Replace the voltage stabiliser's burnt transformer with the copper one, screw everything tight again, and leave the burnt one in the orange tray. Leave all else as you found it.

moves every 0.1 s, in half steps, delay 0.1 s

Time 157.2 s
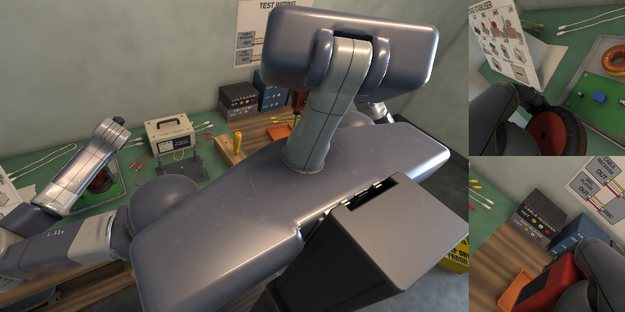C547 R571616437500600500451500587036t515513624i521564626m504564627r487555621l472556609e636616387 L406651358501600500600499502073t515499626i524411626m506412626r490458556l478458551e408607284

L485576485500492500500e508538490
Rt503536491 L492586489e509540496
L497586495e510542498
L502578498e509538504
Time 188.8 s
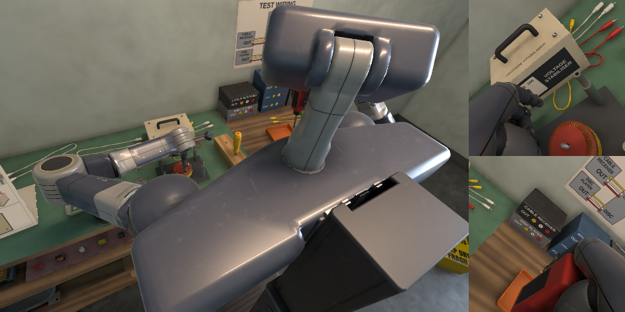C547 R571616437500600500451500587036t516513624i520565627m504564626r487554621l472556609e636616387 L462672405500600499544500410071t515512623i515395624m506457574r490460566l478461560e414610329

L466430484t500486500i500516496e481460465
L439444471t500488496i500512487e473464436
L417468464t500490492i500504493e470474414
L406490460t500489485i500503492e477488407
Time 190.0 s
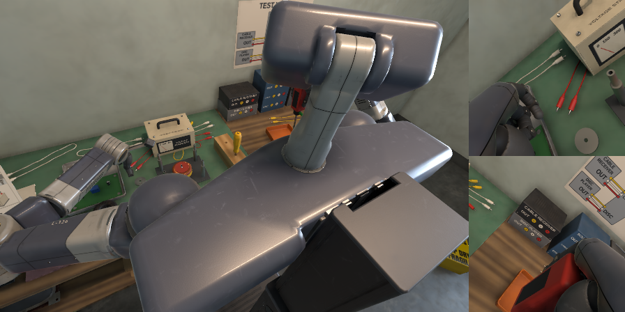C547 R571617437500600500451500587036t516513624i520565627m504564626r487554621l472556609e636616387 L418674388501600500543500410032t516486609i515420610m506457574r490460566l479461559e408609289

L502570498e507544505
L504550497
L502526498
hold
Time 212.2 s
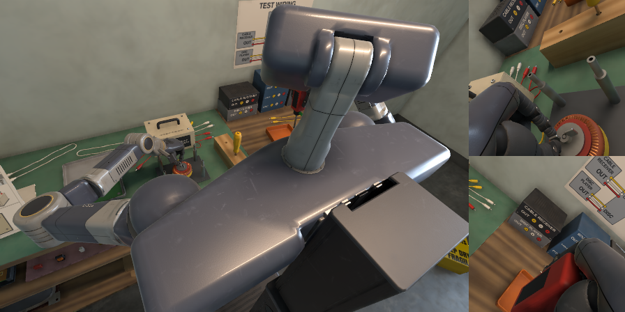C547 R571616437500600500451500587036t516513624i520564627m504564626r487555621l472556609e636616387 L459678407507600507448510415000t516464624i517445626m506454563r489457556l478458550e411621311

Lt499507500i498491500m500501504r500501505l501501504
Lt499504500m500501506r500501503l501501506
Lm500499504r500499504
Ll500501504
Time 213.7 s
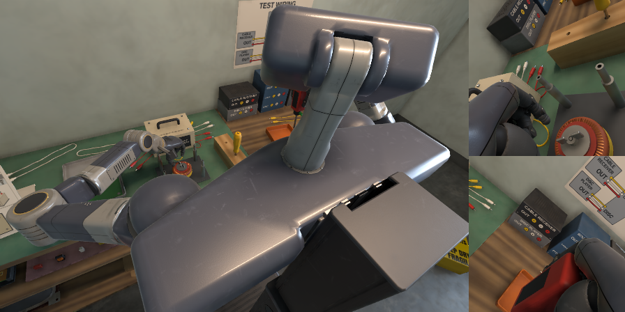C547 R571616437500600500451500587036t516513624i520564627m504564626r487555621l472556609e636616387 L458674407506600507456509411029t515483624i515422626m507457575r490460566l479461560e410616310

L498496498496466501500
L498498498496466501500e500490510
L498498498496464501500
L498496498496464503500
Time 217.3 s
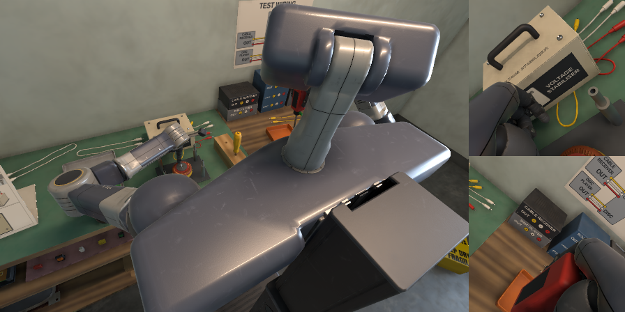C547 R571616437500600500451500587036t516513624i520564627m504564626r487555622l472556609e636616387 L456678415500600500543500410031t513486624i515422626m507457575r490460566l479461560e417621330

L517500494
L516500491
L516500487t504501500
L513500485t504503500
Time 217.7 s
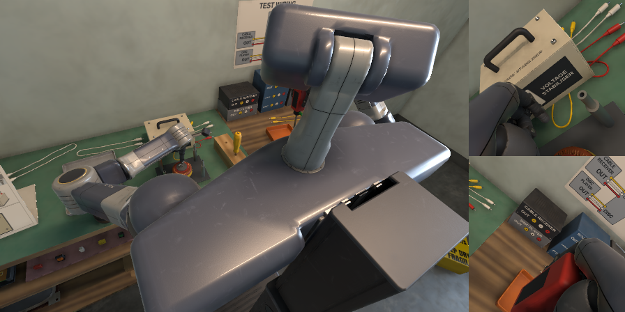C547 R571616437500600500451500587036t516513624i520564627m504564626r487555622l472556609e636616387 L459678415500600500543500410027t514481624i515422626m507457575r490460566l479461560e418622331

L509500484
L507502482t503506501
L504502481t502507501
L500502482t501508501
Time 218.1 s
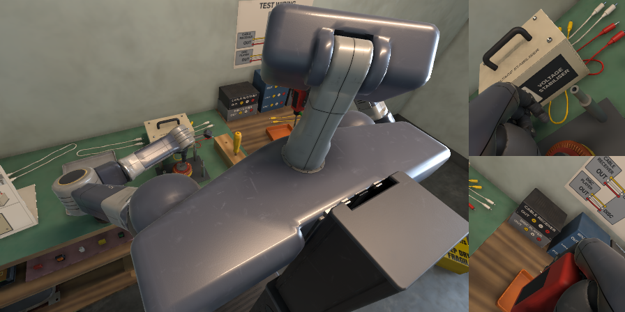C547 R571616438500600500451500587036t516513624i520564627m504564626r487555622l472556609e636616387 L461678413500600500543500410025t517479624i515422626m507457575r490460566l479461560e418623330

L498502482t500509501
L496502480t498510501
L494502481t497509500
L491502484t495508500
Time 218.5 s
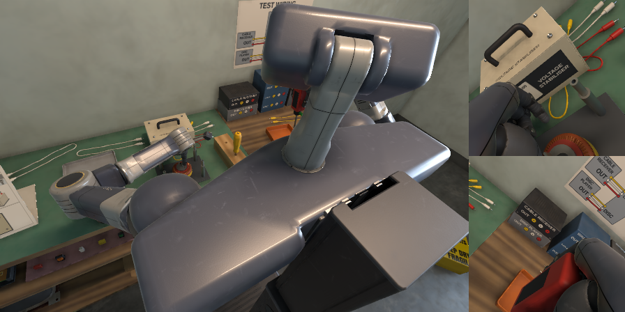C547 R572617438500600500451500587036t516513624i520564627m504564626r487555622l472556609e636616387 L461678410500600500543500410029t520483625i515422626m507457575r490460566l479461560e417623328

Rt502536490r500499499 L487502486t494506499e492492489
L484500489e492492489
L482500493t493502499
L483500497t494499500
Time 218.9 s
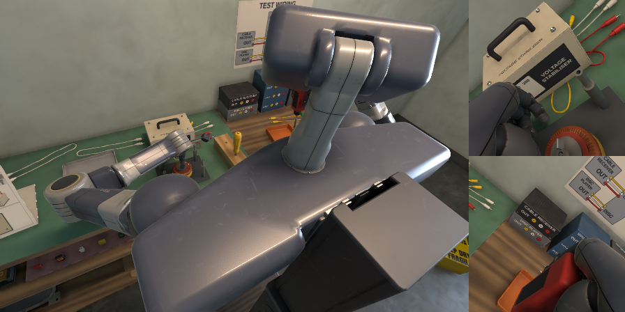C547 R571617437500600500451500587036t516513624i520564627m504564626r487554621l472556609e636616387 L458678408501600500543500410037t518491624i515422626m507457575r490460566l479461560e416622325

L484500499t494497500
L484498503t495495500
L487498507t496494500
L489498508t497493500
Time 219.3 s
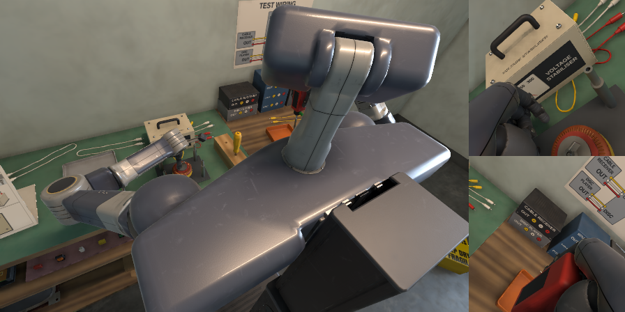C547 R571616437500600500451500587036t516513624i520564627m504564626r487554621l472556609e636616387 L456678409501600500543500410037t514491624i515422626m507457575r490460566l479461560e415622324

L491500508t499493500
L494500509t500492500
L498498511
L500498510t502493499
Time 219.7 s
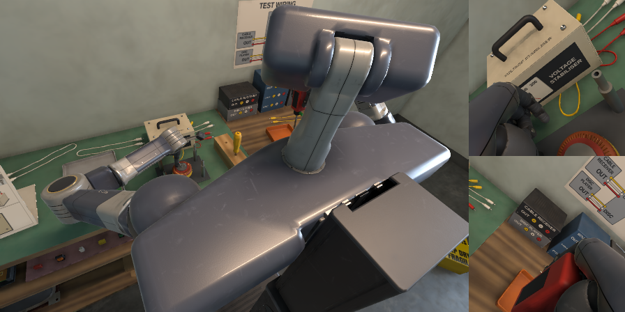C547 R571616437500600500451500587036t516513624i520564627m504564626r487554621l472556609e636616387 L454678411500600500543500410033t512487625i515422626m507457575r490460566l479461560e416622325

L500500510t503493499
L504500511
L508498511t504496500
L507498507t504498500
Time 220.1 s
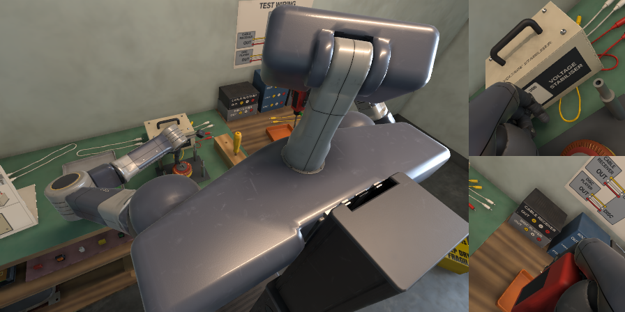C547 R571616437500600500451500587036t516513624i520564627m504564626r487554621l472556609e636616387 L454678414500600500543500410028t512482624i515422626m507457575r490460566l479461560e417622327

Lt504499500
Lt504501500
Lt504502501
Lt504503501
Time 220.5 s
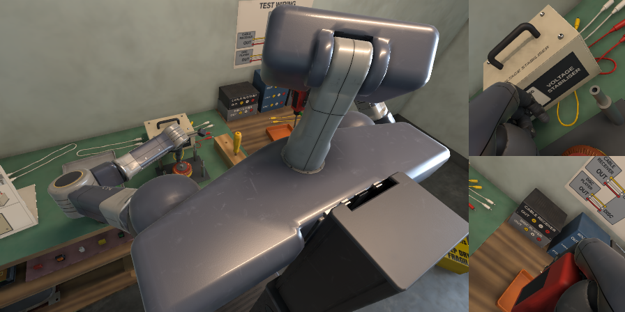C547 R571616437500600500451500587036t516513624i520564627m504564626r487554621l472556609e636616387 L455678415500600500543500410026t514480624i515422626m507457575r490460566l479461560e417622329

Lt504504501
hold
Lt503505500
L504500499t502505500
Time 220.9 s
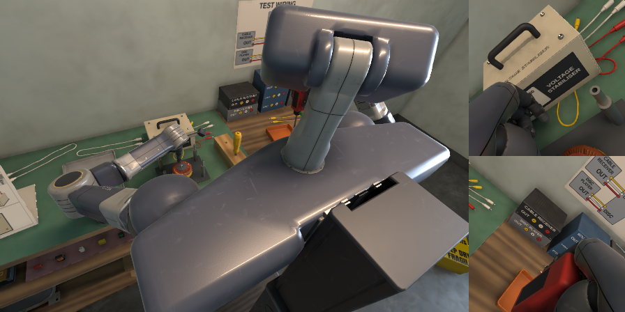C547 R571616437500600500451500587036t516513624i520564627m504564626r487554621l472556609e636616387 L455678415500600500543500410027t516481624i515422626m507457575r490460566l479461560e417622329

L511500502t502506500
L515500501
L516500499e504496511
L515500495t501504501
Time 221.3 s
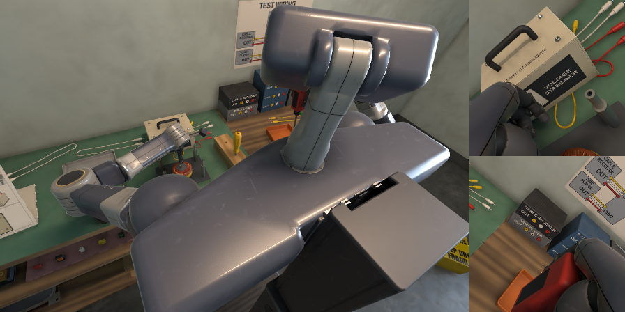C547 R571616437500600500451500587036t516513624i520564627m504564626r487554621l472556609e636616387 L457678416500600500543500410030t516485624i515422626m507457575r490460566l479461560e418622331

L514500491
L514500487
L513500485
L509500484t502504500
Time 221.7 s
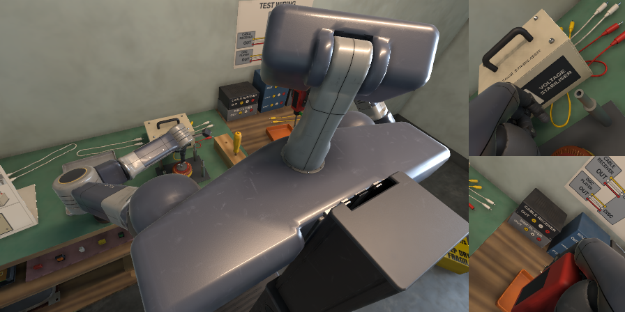C547 R571616437500600500451500587036t516513624i520564627m504564626r487554621l472556609e636616387 L460678415500600500543500410030t515484625i515422626m507457575r490460566l479461560e418622331

L507500482t502505500
L502500481
L498502482t500507500
L496502482
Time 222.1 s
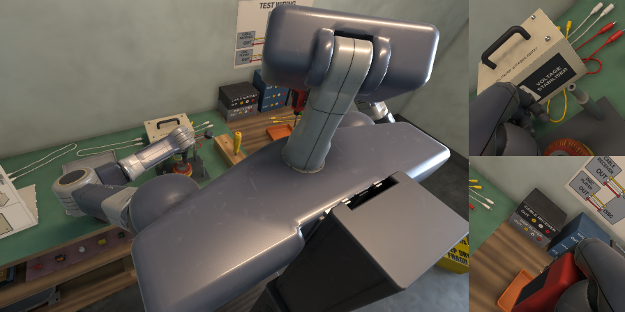C547 R571617438500600500451500587036t516513624i520564627m504564626r487554621l472556609e636616387 L461678412500600500543500410028t518482625i515422626m507457575r490460566l479461560e418623330

L494500483t497507500
L493500483
L489502484t496505499
L485502487t495504499
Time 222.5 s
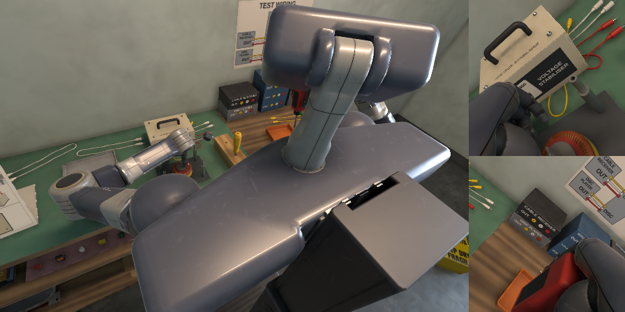C547 R572616437500600500451500587036t516513624i520564627m504564626r487554621l472556609e636616387 L461678410501600500543500410032t519486625i515422626m507457575r490460566l479461560e417623328

L484500489t494502499
Rt501536491r500501500 L482500493e494494491
L483500497t494499500e495490495
L482500500t495498500
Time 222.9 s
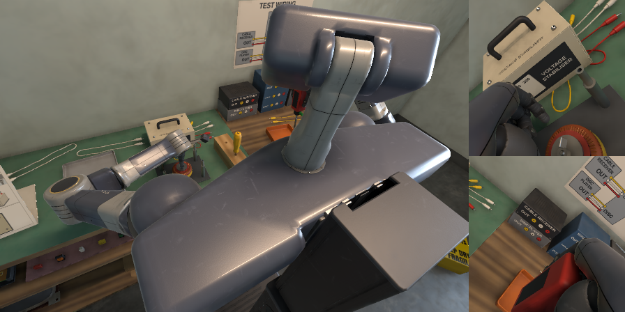C547 R571616437500600500451500587036t515513624i520564627m504564626r487555621l472556609e636616387 L458679408501600500543500410036t516490624i515422626m507457575r490460566l479461560e416622325

L482498504t496496500
L485498505t496495500
L487498509t497494500
L490498510t498493500
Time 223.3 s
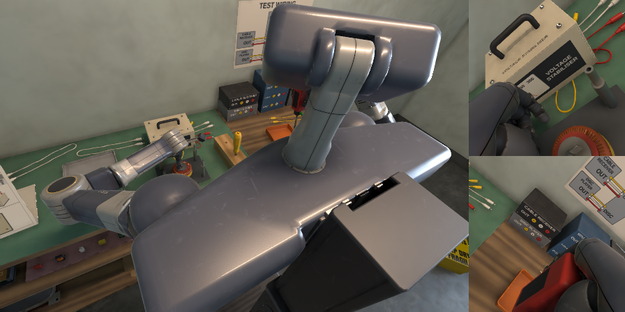C547 R571616437500600500451500587036t514513624i520564627m504564626r487555621l472556609e636616387 L456679409501600500543500410035t513489624i515422626m507457575r490460566l479461560e416622325

L492498510t499493500
L494500509t500493500
L496500511t501493500
L498498513t502493500
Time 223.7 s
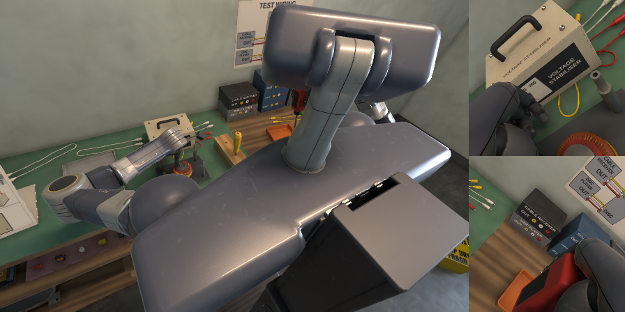C547 R571616437500600500451500587036t514513624i520564627m504564626r487555621l472556609e636616387 L454679412500600500543500410032t511486624i515422626m507457575r490460566l479461560e416622326

Rt504536491 L502498512t503494500
L506498511t504495500
L510500508t505497500
L513500505
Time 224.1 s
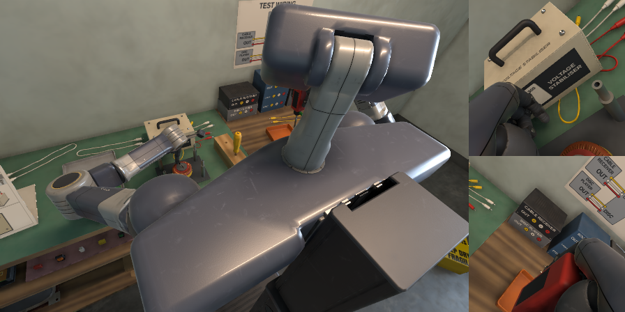C547 R571616437500600500451500587036t515513624i520564627m504564626r487555621l472556609e636616387 L455679414500600500543500410028t512482624i515422626m507457575r490460566l479461560e417622328

L515498503t505500500
L515498501t505501500
L516500497
L515500493t504502500
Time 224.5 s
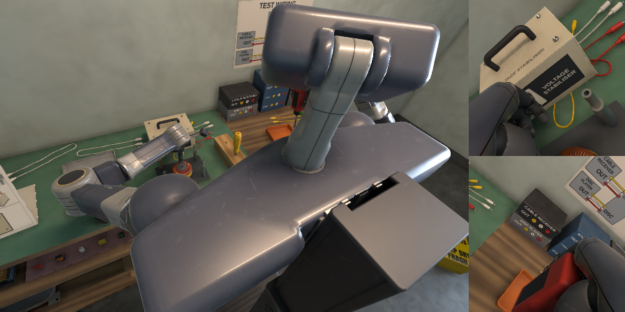C547 R571616437500600500451500587036t515513624i520564627m504564626r487555621l472556609e636616387 L458679416500600500543500410027t515481624i515422626m507457575r490460566l479461560e418623331

L514500489t504503500e501496506
L511500485t503504500
L509500484t503505500
L507500482t502506500
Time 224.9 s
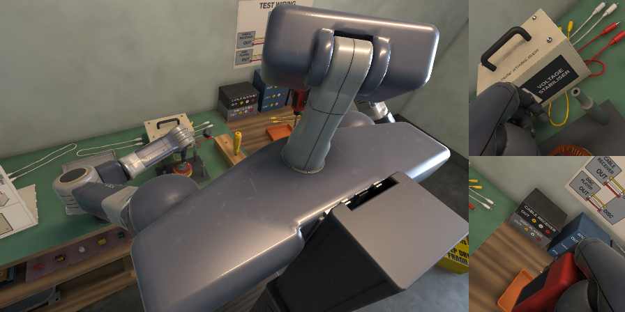C547 R571617437500600500451500587036t515513624i520564627m504564626r487555621l472556609e636616387 L460679414500600500543500410026t516480624i515422626m507457575r490460566l479461560e418622331

L502500481t501507501
L500502482t500508501
L498502482t499508501
L497502484t498508500
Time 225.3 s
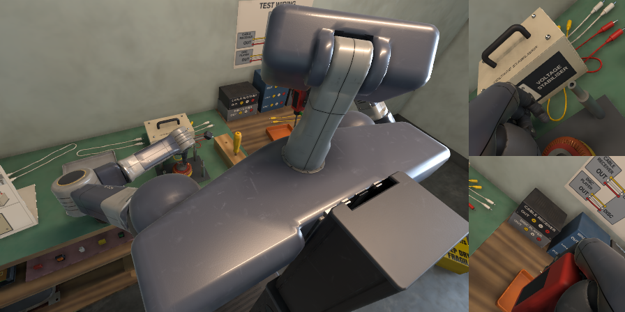C547 R571616438500600500451500587036t515513624i520564627m504564626r487555621l472556609e636616387 L461679412500600500543500410028t518482624i515422626m507457575r490460566l479461560e418623329

Lt497507500
Lt496506500
L497500495t495504500
Lt495503500
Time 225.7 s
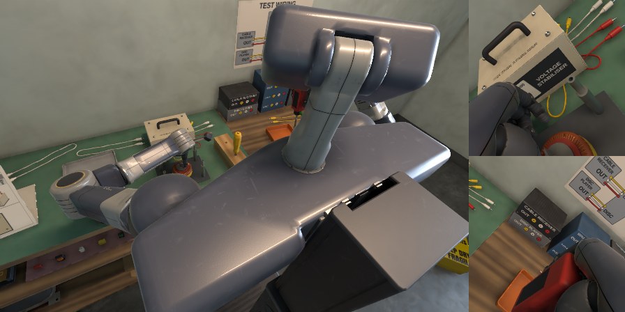C547 R571616437500600500451500587036t515513624i520564627m504564626r487555621l472556609e636616387 L461679410500600500543500410033t518487625i515422626m507457575r490460566l479461560e418623329

Lt495503500
Lt495502500
hold
Lt496501500
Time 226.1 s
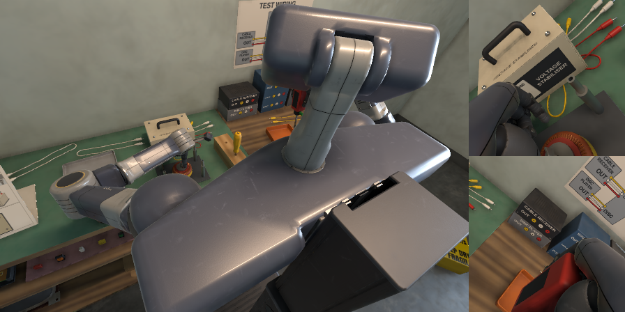C547 R571616438500600500451500587036t515513624i520564627m504564626r487555621l472556609e636616387 L461679410500600500543500410033t516487625i515422626m507457575r490460566l479461560e418623328

L494500491t496500500
L489500486t496500499
L487500484t496500499
L485500487
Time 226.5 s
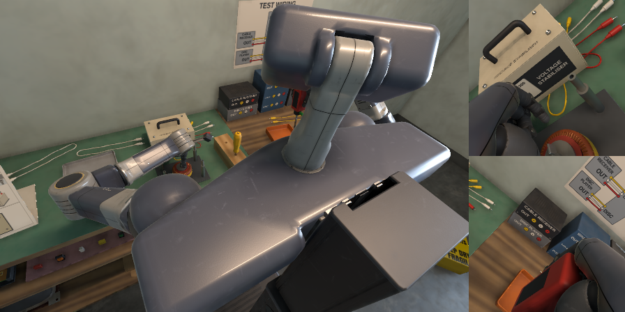C547 R572617438500600500451500587036t515513624i520564627m504564626r487555621l472556609e636616387 L460679409501600500543500410031t515485624i515422626m507457575r490460566l479461560e417623327

L482500491
L481500496t496500500
L481500498t496499500
L482500502t496498500
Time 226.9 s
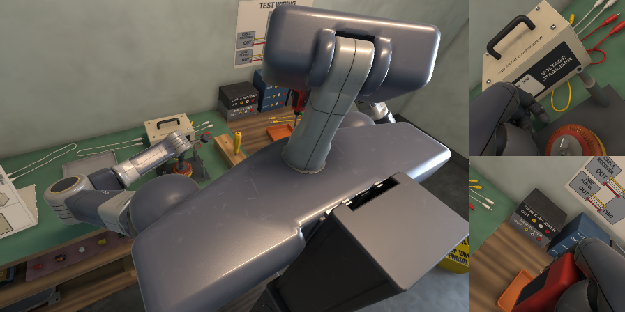C547 R571616437500600500451500587036t515513624i520564627m504564626r487555621l472556609e636616387 L458679408501600500543500410033t515487624i515422626m507457575r490460566l479461560e416623325

L482500504t497496500
L485498505e498492502
L487498509t498494500e499490506
L490498510
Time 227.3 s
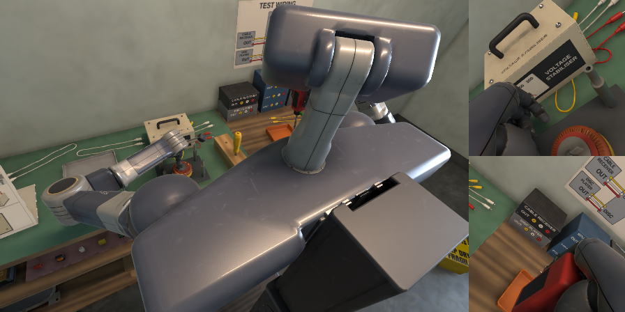C547 R571616437500600500451500587036t515513624i520564627m504564626r487555621l472556609e636616387 L456679409501600500543499410034t514488625i515422626m507457575r490460566l479461560e416622324

L490498510t499493500
L492498510t500493499
L496498511t501493499
L500500512t502494499
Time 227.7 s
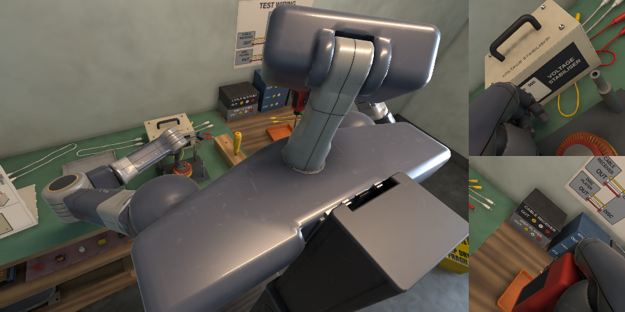C547 R571616437500600500451500587036t515513624i520564627m504564626r487555621l472556609e636616387 L454679412500600500543500410031t511485624i515422626m507457575r490460566l479461560e416622326

L504500511t503495500
L506498511t504497500
L510498508t505498500
L511498506
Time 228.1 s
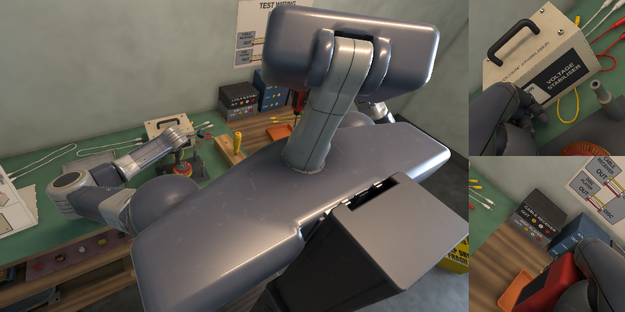C547 R571616437500600500451500587036t515513624i520564627m504564626r487555621l472556609e636616387 L455679414500600500543500410028t512482624i515422626m507457575r490460566l479461560e417622328

L515500503t505499500
L516500501
L515500495t505501501
L514498491
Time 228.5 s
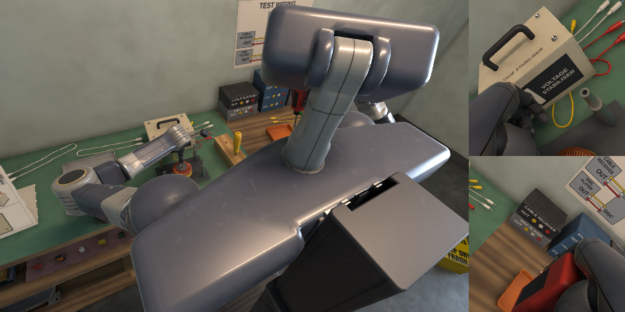C547 R571616437500600500451500587036t515513624i520564627m504564626r487555621l472556609e636616387 L458679416500600500543500410027t514481624i515422626m507457575r490460566l479461560e418623331

L514500487t504503501
L511500485t504504501
L509500484t503505500
L505500483t502506500e497496496
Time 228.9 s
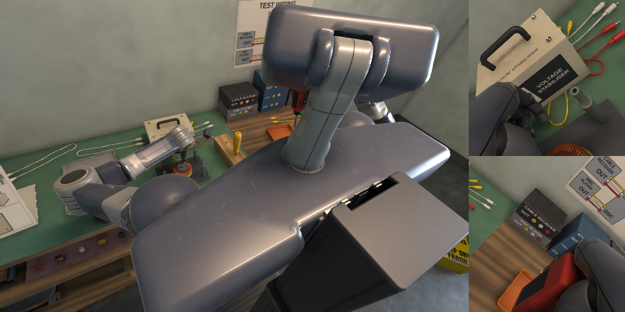C547 R571616437500600500451500587036t515513624i520564627m504564626r487555621l472556609e636616387 L460679414500600500543500410026t517480625i515422626m507457575r490460566l479461560e419623330

L502502481t501507500
L500502480t500508500
L498502480t499508500
L494502481t497508500
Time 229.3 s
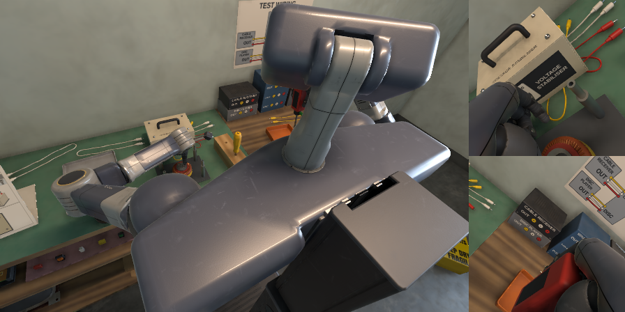C547 R572617438500600500451500587036t515513624i520564627m504564626r487555621l472556609e636616387 L461679411500600500543500410028t519482624i515422626m507457575r490460566l479461560e418623329

L490502482t496507500
L489502484t495506500
L487500486t495504500
L484500489t494503500
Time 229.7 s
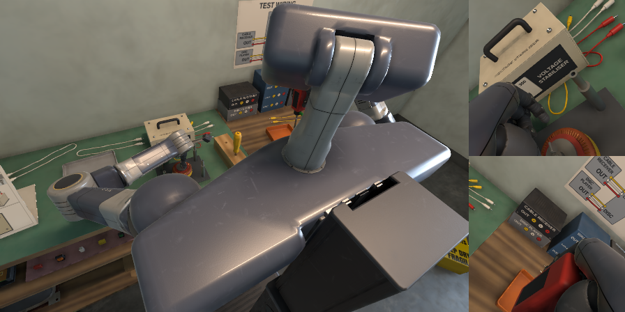C547 R572616437500600500451500587036t515513624i520564627m504564626r487555621l472556609e636616387 L460679409501600500543500410034t518488624i515422626m507457575r490460566l479461560e417623326

Rt505536491m500488496 L482500493t494501500
L483500495t494499500
L484500499t495497500
L482500502t495496500
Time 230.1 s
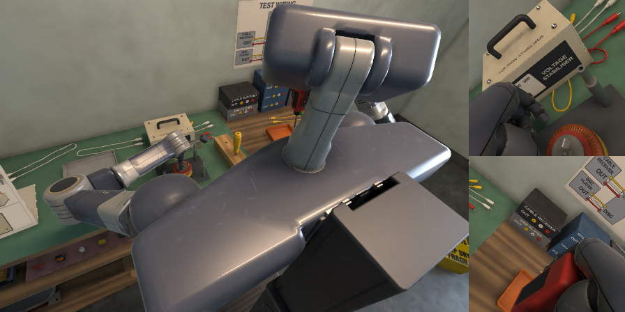C547 R571616437500600500451500587036t516513624i520564627m503564627r487555621l472556609e636616387 L458679408501600500543500410036t516490625i515422626m507457575r490460566l479461560e416623325

L485500505t496495500
L487500507t497494500
Rt502536490m501489495r500500501 L489500508t498493500
L491498508t499493499e500492508
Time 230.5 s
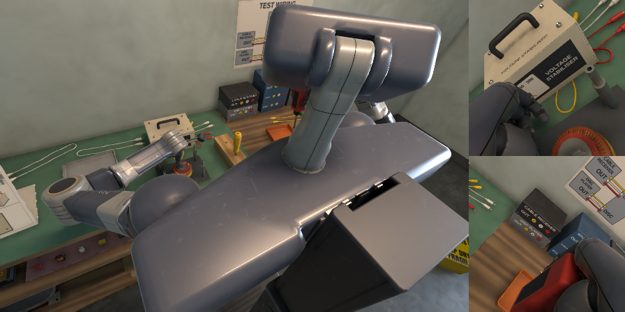C547 R571616437500600500451500587036t517513624i520564627m503563627r487555621l472556609e636616387 L455679410501600500543500410035t513489625i515422626m507457575r490460566l479461560e416623324

L495498505t500493499
Lt502493499
hold
Lt503495500
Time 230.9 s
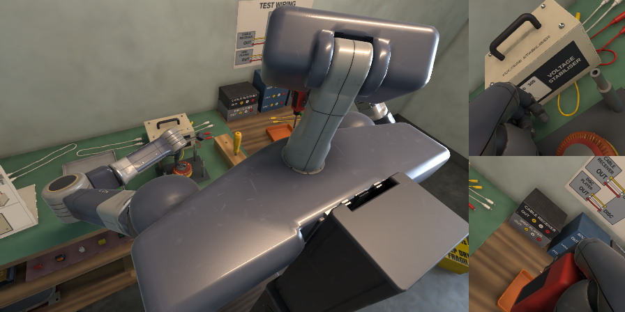C547 R571616437500600500451500587036t517513624i520564627m504563626r487555622l472556609e636616387 L454680411500600500543500410031t512485624i515422626m507457575r490460566l479461560e416622325

hold
Rt501536491 L500498498t503498500i500505500
L498490492t502500500i500513500
L499480486500496500500t502501500i500513499
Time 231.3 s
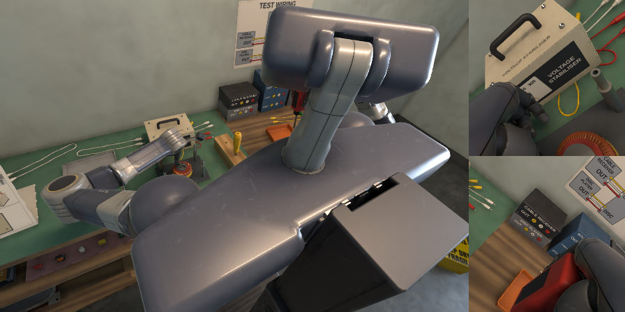C547 R571616437500600500451500587036t516513624i520564627m503564627r487555622l472556609e636616387 L454679411500600500543500410028t513484624i515424626m507457575r490460566l479461560e415622325

L501476485500482500500t501498500i500505499
L505476487500464500500t501484498i501510497m500500498r500500499l500500499
L511484484500444500500t503469493i504523492m500500497r500500497l500500497e526508548
L513494481500428500500t500496500i500502501m499500500r500500501l500500501e537514560
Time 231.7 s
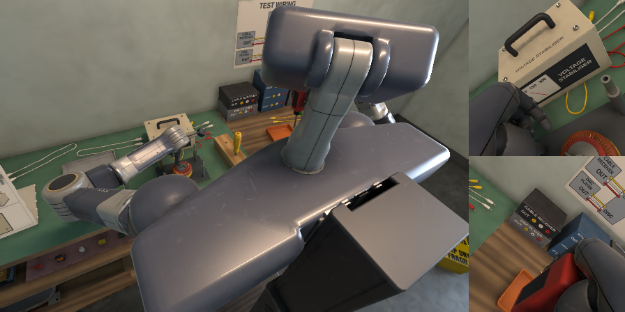C547 R571616437500600500451500587036t516513624i520564627m503564627r487555622l472556609e636616387 L455674408501600500560500420012t515475623i516439624m507457573r490460565l479461559e418622330

L513498481500420500500t499503502i498495503r500500501l500500501e548522566
L514498479498420500500t499507503i498490504r500500502e553526563
L514498477498420500500t500499501e551516559
L512498477498420500500t501492498i501507498e542488559
